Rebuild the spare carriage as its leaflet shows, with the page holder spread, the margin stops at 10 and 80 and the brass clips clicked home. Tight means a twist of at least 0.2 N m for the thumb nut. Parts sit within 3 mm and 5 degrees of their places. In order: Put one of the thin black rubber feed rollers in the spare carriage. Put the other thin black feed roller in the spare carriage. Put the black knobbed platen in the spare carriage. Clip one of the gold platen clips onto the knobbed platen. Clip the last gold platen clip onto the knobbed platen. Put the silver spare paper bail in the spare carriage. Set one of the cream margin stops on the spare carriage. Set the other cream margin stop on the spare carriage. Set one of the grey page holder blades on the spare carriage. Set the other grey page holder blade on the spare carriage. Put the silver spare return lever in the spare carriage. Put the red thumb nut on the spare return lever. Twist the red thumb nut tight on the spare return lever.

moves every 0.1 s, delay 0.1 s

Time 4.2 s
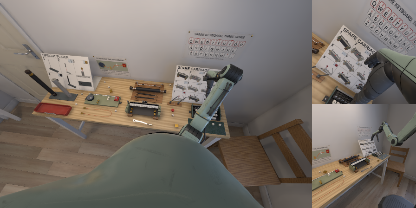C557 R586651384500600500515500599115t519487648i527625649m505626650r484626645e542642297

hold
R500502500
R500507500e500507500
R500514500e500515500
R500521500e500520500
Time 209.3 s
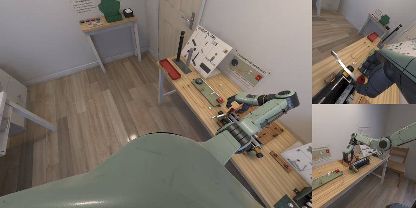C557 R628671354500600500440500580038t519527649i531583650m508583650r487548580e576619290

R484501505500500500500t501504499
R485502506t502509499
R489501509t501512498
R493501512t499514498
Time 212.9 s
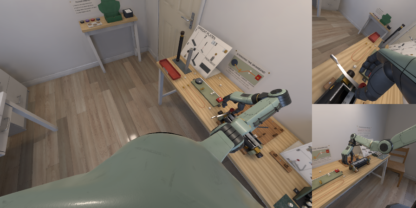C557 R623672356500600500440500580049t521516650i531583650m508583650r487548580e572623290

R499500512t501515498
R504500512t497514498
R509499511t494510499
R512500508t492505500
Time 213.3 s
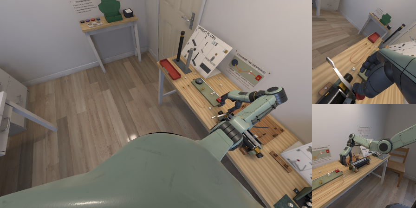C557 R623672360499600499440500580032t529533648i531583650m508583650r487548580e574619293

R514500502t490499500
R513501497t490495501
R510501493t491491501
R506501490t493487502
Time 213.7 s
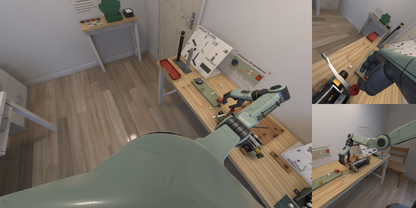C557 R627672361500600500440500580024t519541646i531583650m508583650r487548580e578613294

R502501488t497485502
R498501486t501484503
R493501487t505486503
R488501490t509490502
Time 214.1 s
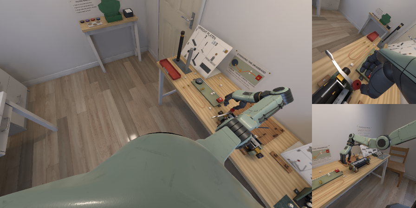C557 R628672356500600500439500580038t508527648i531583650m508583650r487548580e576618290

R485501496t513497501
R486501502t513504501
R489501507t510509500
R493501510t506513499
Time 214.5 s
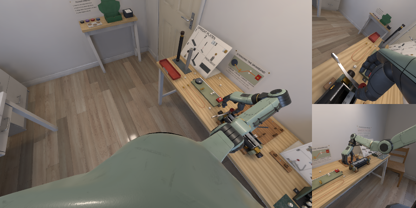C557 R623672356500600500440500580049t521515650i531583650m508583650r487548580e572623290

R499500512t501513499
R505499512t497513499
R509499511t495510499
R512499508t493506499
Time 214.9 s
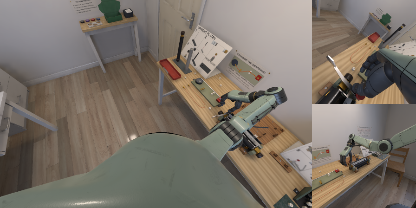C557 R623672360499600499440500580034t531531649i531583650m508583650r487548580e574619293

R514500503t490500500
R514501497t488495500
R511501493t488491501
R507501489t490487502
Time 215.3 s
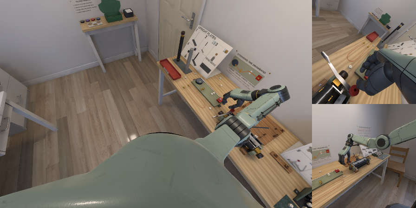C557 R627672361500600500440500580023t521541646i531583650m508583650r487548580e578613294

R502501487t495485503
R497502487t500484503
R493502488t504486502
R489501491t508491502
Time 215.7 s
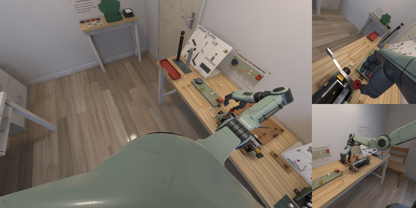C557 R628672357500600500439500580038t507527648i531583650m508583650r487548580e576618291

R486501496t512497501
R485501502t513503501
R489500504t512509500
R494500503t508514499
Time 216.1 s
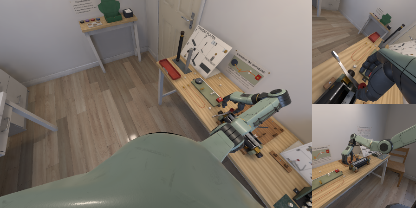C557 R623672356500600500440500580051t519514650i531583650m508583650r487548580e572623290

R498500502t503515499
Rt499513499
Rt497509499
R500500502t496506499
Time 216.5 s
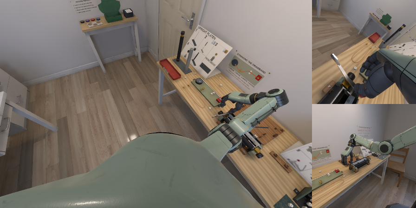C557 R622672356500600500440500580035t526530649i531583650m508583650r487548580e572624290

R500500506t495503499
R502499510t494502500
R506500511t493499500
R509501510t491497500
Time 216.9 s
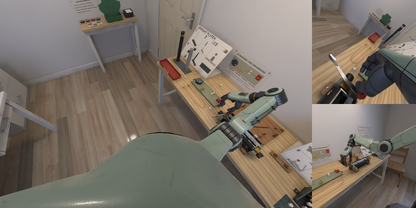C557 R622672359500600500440500580029t526535648i531583650m508583650r487548580e574621292

R512501507t490494501
R514501502t489491501
R513501497t492488502
R509501493t496487502
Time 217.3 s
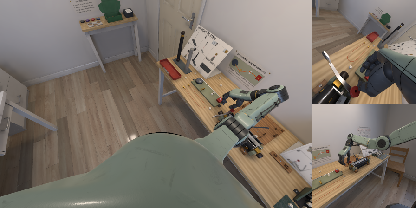C557 R627672361500600500440500580028t516537647i531584650m508583650r487548580e577614294

R505501490t500489501
R500500489t503493501
R495500489t505496500
R491501491t507499501
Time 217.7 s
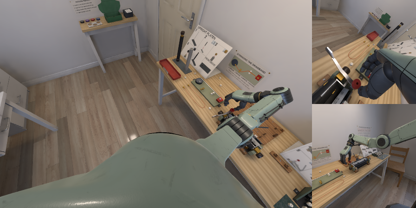C557 R628672357500600500440500580041t511523649i531583650m508583650r487548580e577617291

R488500494t509502500
R486500498t510506500
R486500503t508510500
R490500507t505513499
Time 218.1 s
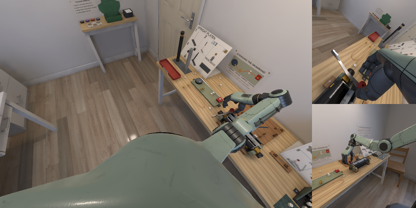C557 R624672355500600500440500580047t520517649i531583650m508583650r487548580e573623290

R494500511t502514499
R500500513t498513498
R504500513t496513498
R507500513t493515498
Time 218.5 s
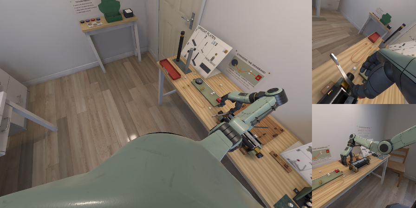C557 R623672358500600499440501580043t530521650i531584650m508583650r487548580e573621292

R510500512t488517497
R512500510t485518497
R513500506t480519497
R512500502t478519497
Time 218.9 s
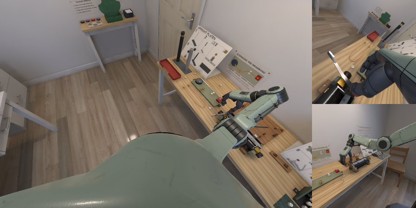C557 R626672360499600498441501581041t539524649i531584650m508583650r487548580e577616294

R510500500t472517496
R507500497t470512496
R504501496t468508496
R501501497t468504497
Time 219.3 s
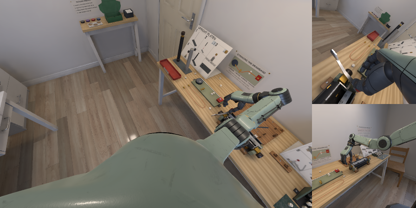C557 R627672356499600499441501581026t534538647i531584650m508583650r487548580e576619291

R497500499t471500498
R495500503t472497498
R496500507t475496497
R497500510t477496497
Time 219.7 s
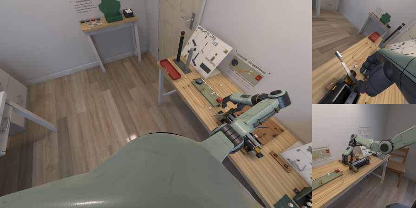C557 R623672354499600499441500581028t520536647i531584650m508583650r487548580e573624290

R500500513t478497497
R503500516t479499497
R508500518t479500497
R513500517
